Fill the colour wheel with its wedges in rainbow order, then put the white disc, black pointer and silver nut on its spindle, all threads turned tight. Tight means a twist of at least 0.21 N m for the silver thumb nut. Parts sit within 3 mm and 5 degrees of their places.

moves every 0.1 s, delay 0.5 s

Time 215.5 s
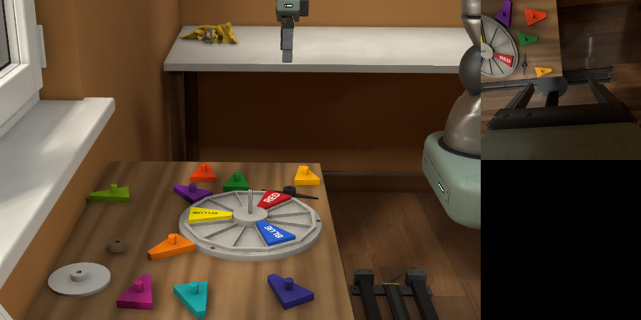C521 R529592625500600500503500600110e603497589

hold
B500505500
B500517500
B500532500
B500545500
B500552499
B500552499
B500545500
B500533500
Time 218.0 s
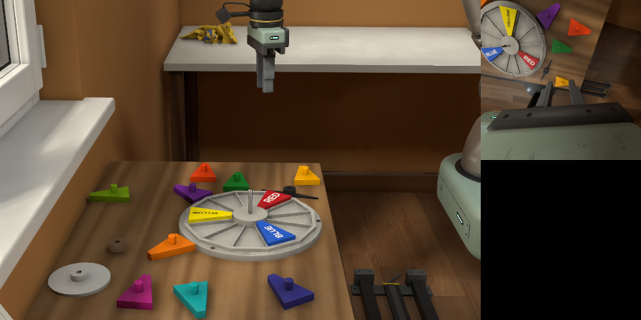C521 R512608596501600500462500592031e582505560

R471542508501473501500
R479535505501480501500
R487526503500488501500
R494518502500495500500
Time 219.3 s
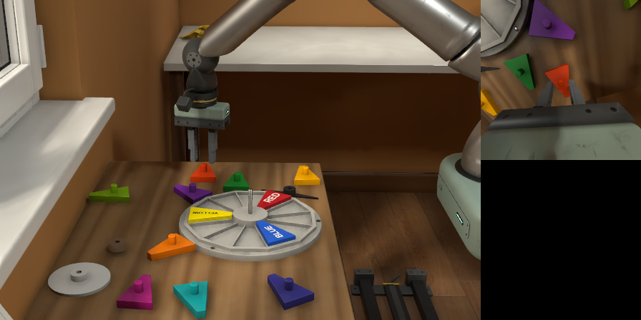C521 R483646604500600500404500529031e552535577

R500508500
R500505500
hold
hold
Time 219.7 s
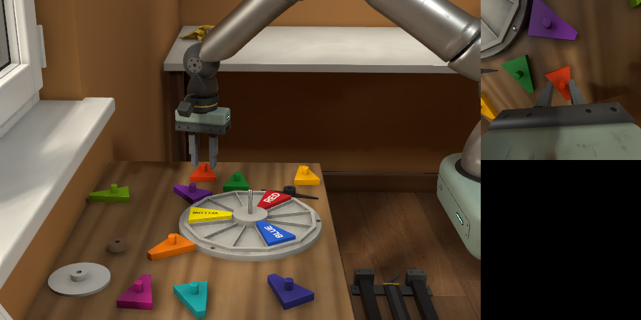C521 R484650603500600500404500529031e551537578

R500502500500500500469
hold
hold
hold
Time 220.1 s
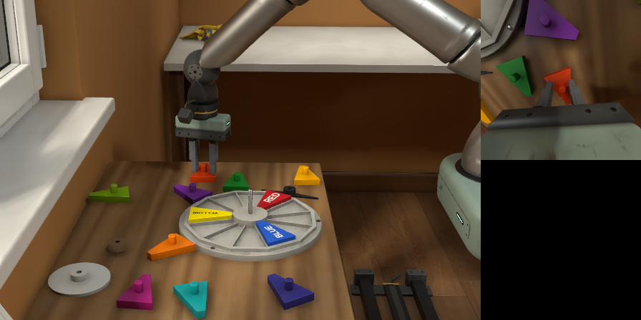C521 R484652603500600500404500529031e550538578

hold
hold
R502493498500505500500
R504485495500512500500
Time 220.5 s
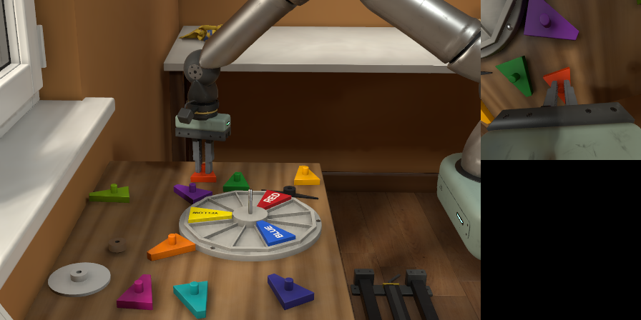C521 R484652603500600500404500529012e550538578

R507481490500523500500
R509484486500534500500
R511487484500540500500
R512490483500541499500
R512493483500542499500e503489473
R511495482500542500500e503491472
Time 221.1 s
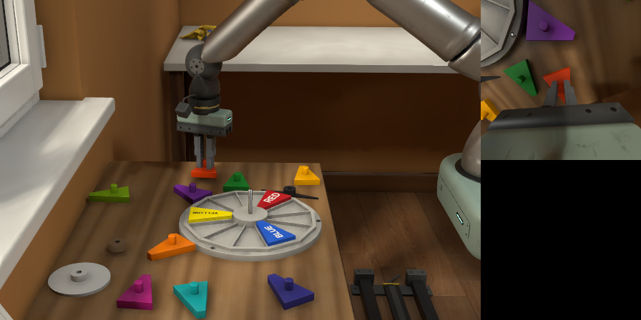C521 R485648602500600500409500542012e552536576

R511497482500542500500
R512497483500542500500
R512498483500542499500
R511499483500542499500
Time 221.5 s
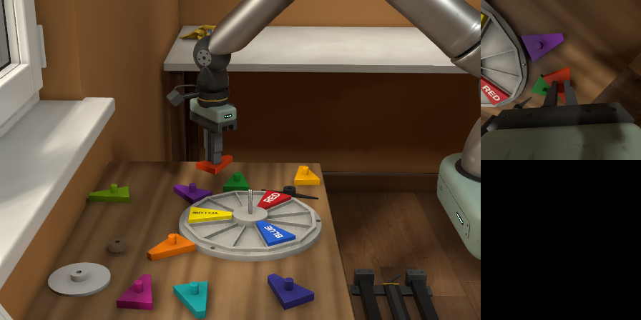C521 R490643594500600500450500586012e554529567

R511499483500542500500
R512500482500542500500
R512501482500542500500
R512502483500542500500
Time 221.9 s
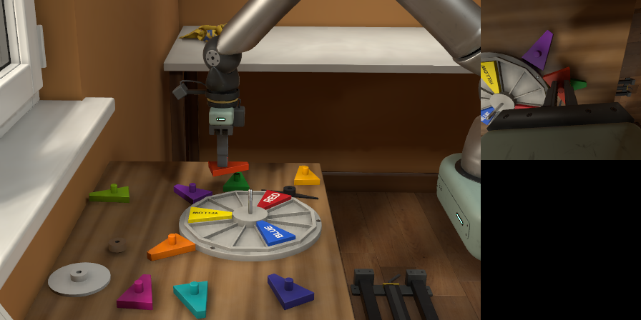C521 R495641586500600500513500599012e556525555

R512501483500542500500e504500474
R511502483500542500500
R511504482500541500500
R511504484500539500500
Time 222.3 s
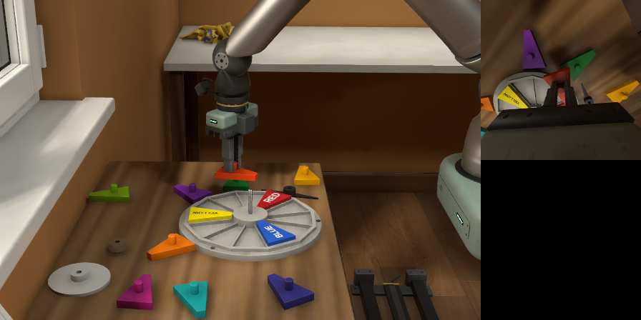C521 R500641579500600500570500571012e558523545

R509504487500531500500
R506505492500521500500
R503503497500511499500
hold
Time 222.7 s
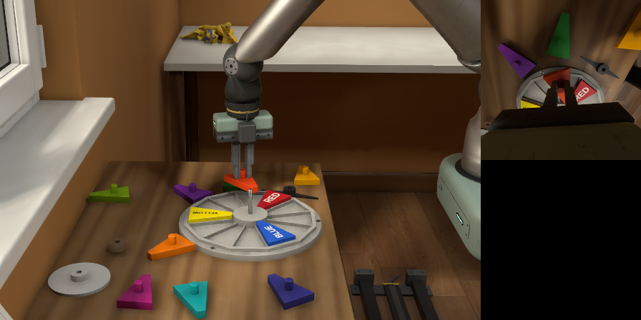C521 R505642571500600500599500514012e560522534

R500500500500500500500
hold
hold
R500503501500501500500
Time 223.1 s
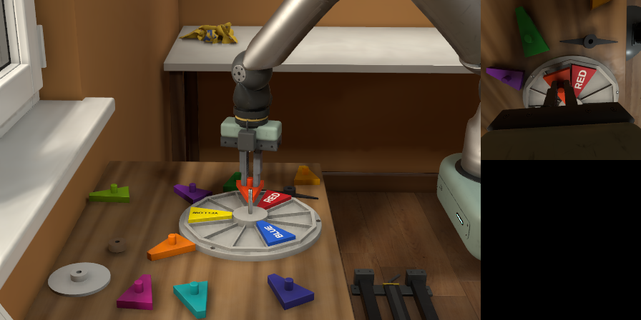C521 R509644566500600500596500472012e561523526

R501506502
R501509502500501500500
R501510501
R500508500
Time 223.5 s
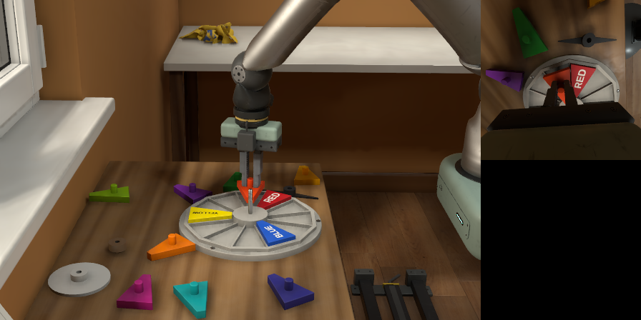C521 R509644566500600500596500471012e561523526

R500505500
hold
hold
hold
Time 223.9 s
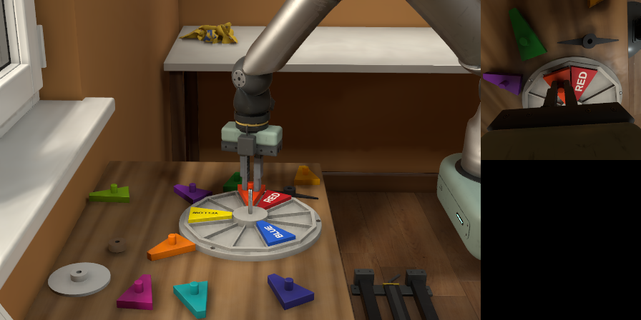C521 R509647566500600500595500470012e560525526

R501500500500500500519
hold
hold
hold
hold
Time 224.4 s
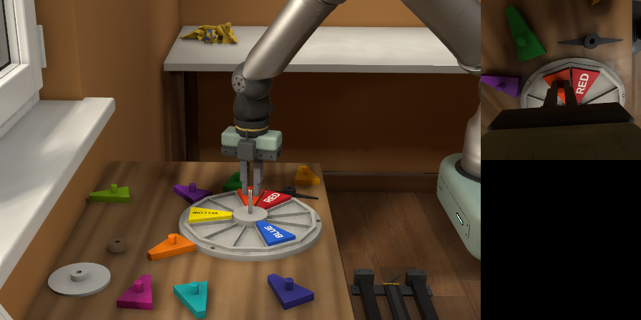C521 R509649567500600500595500470013e558526527

hold
R499490499500499500500
R496481496500497500500
R487481484500489500500
R477485471500479500500
R469490461500472500500
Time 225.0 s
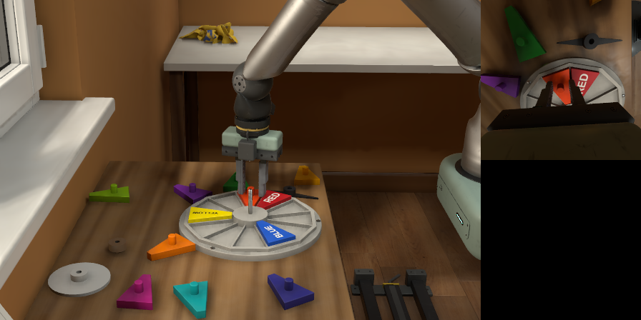C521 R509649566500600500595500470032e558526527

R465495456500468500500e494512486
R463501454500467500500
R463503454500467500500
R464505455500467500500
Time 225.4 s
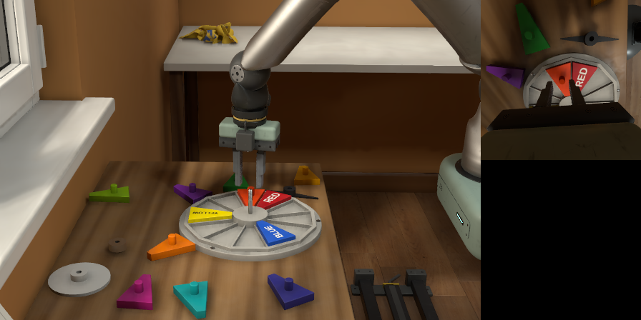C521 R505642562500600500598500482032e562523524

R466507457500469500500
R470507463499474500500
R476507471499479501500
R483507480499485501500
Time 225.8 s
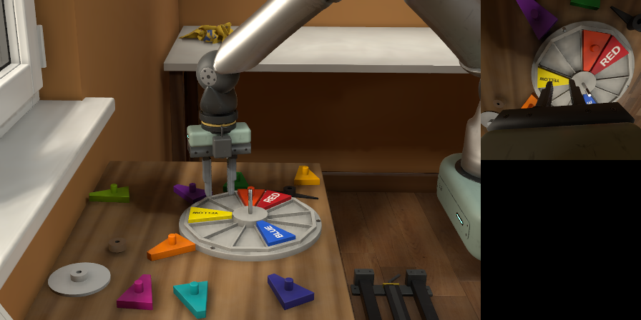C521 R489641542500600500595500531032e558530519

R490506487500491500500
R495504494500496500500
R499501498
hold
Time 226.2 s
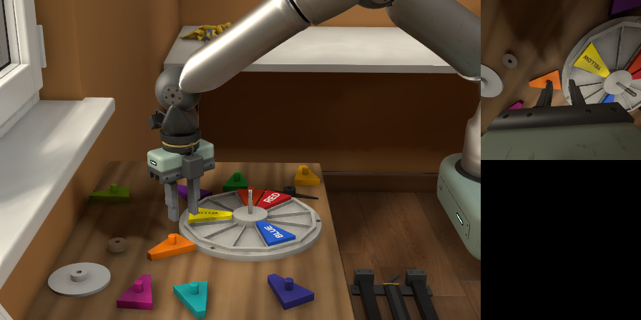C521 R475643524501600500573499569032e551539517

hold
R505502502
R508504504
R506507502
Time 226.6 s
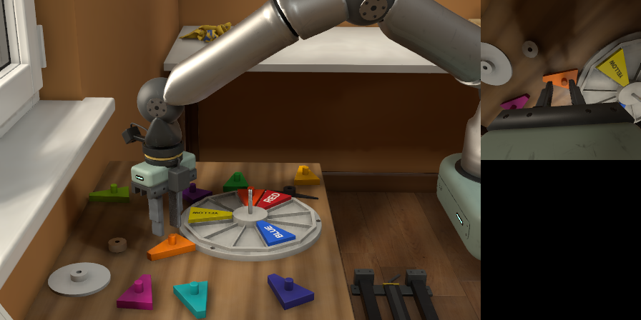C521 R471645520500600500564499577032e550543516

R502511500
R500512500
R500510501
R500507500
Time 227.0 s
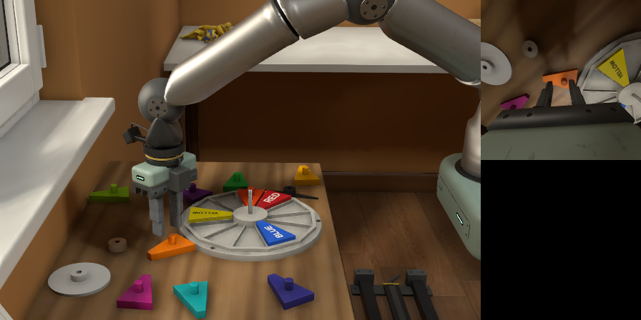C521 R472646520500600500564500577032e550541516

R500504500
hold
hold
R500500500500500500468
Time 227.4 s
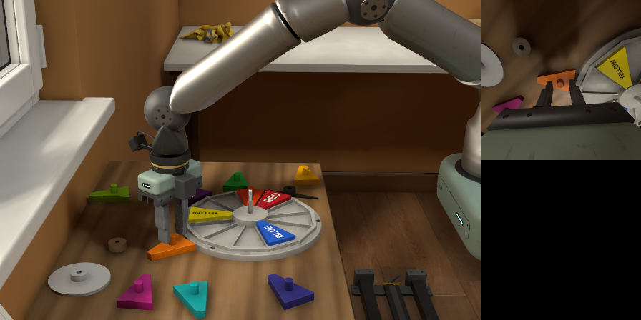C521 R473650521500600500564500577032e549543516

hold
hold
hold
hold
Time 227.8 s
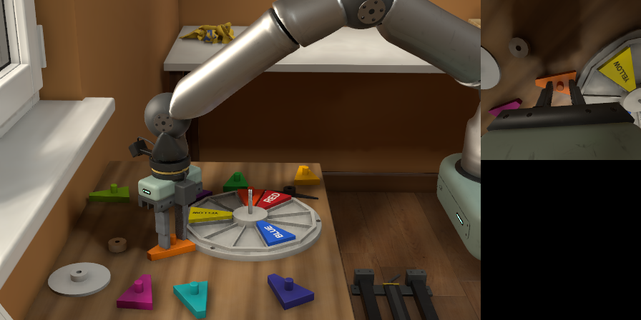C521 R473652521500600500564500577032e549544516

hold
R500489500
R501477501500498500500
R504465507500493500500
R509460516500486500500
R517467529500475500500e516469518
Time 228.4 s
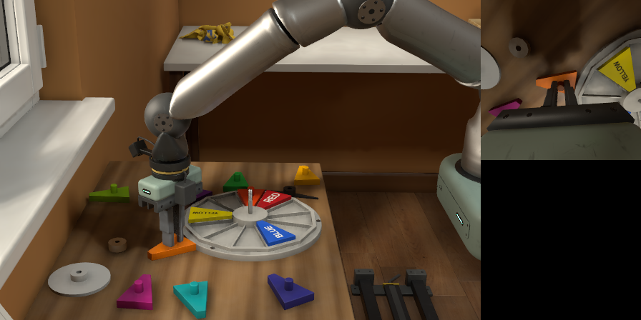C521 R473652521500600500564500577013e549544516

R522479539500465500500
R525493544500461499500
R526503546500460499500
R526511545500459500500
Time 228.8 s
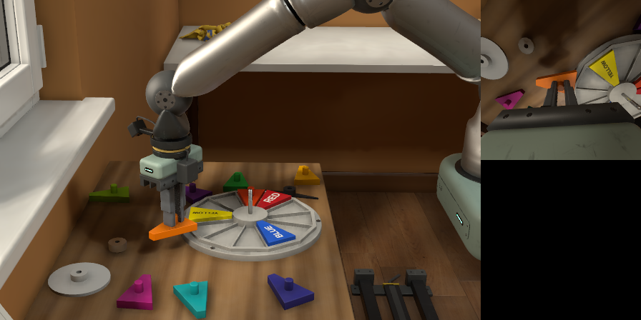C521 R475638524500600500554500584013e554534520

R525515544500460500500
R522517538500466500500
R518517530500472500500
R512514521501480500500
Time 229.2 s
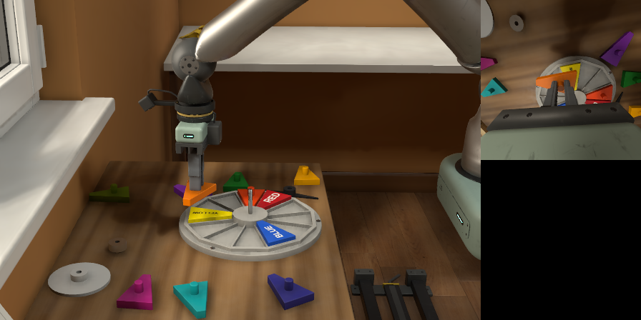C521 R486634543500600500500500600013e559523533

R507511513501488500500
R503506505500495500500
hold
hold
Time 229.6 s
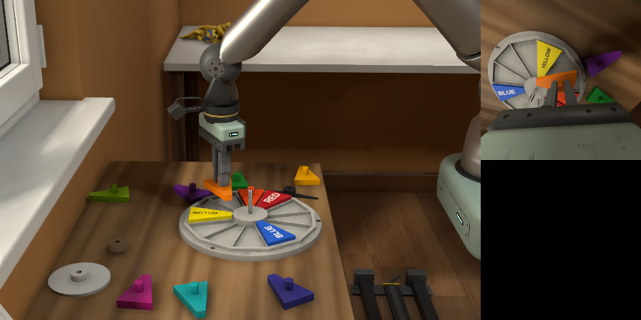C521 R496641560500600499449500586013e560520546

hold
R500503500
R500507500
R499510500
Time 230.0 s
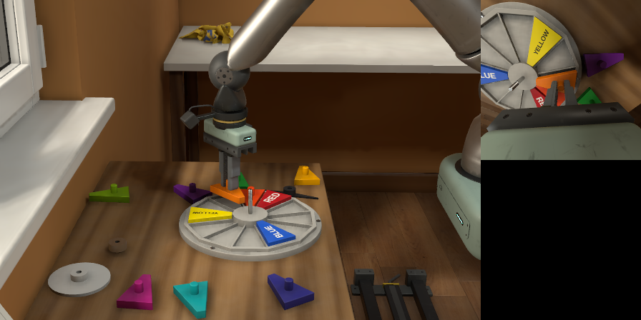C521 R498644563500600500440500580013e560520549

R500511500
R500508500
R500505500
hold
hold
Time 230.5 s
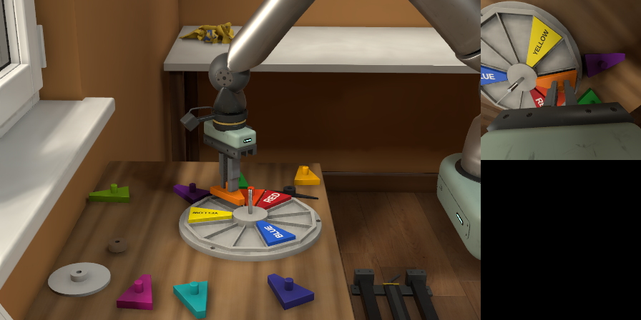C521 R498646563500600500440500580013e558522549

hold
hold
R500501500500500500518
hold
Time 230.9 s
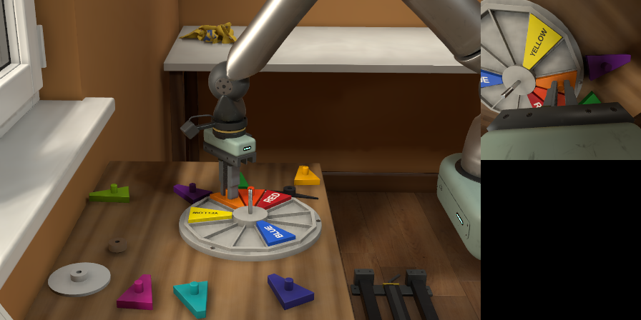C521 R498649563500600500440500580013e557523550

hold
hold
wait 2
R502491502500498500500
R505482505500495500500
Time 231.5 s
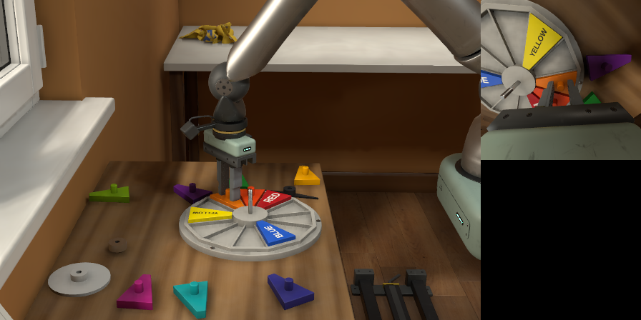C521 R498649563500600500440500580031e557523550

R515477513500488500500
R526478523500480500500
R534484530500473500500
R539493534500469500500
R541500536500467500500e522487524
R541503536500467499500
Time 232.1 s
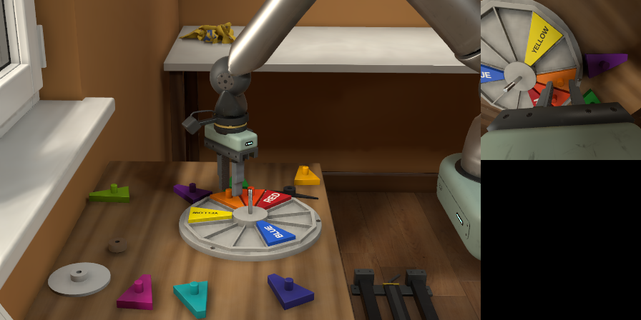C521 R500644565500600500435500576031e562519552

R539506534500468499500
R537509533500470500500
R531509527500475500500
R524509521500480500500
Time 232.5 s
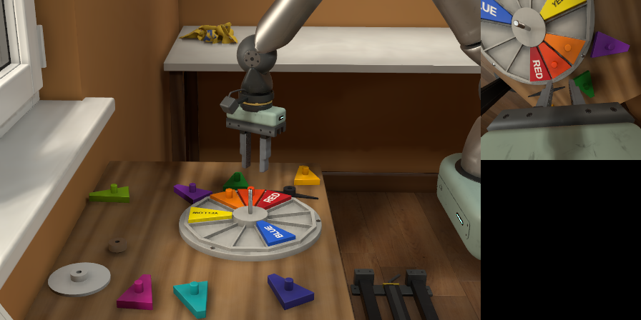C521 R516639579499600500409499542031e573511562

R517509515500486500500
R511507510500492500500
R505504504500496500500
R501501501
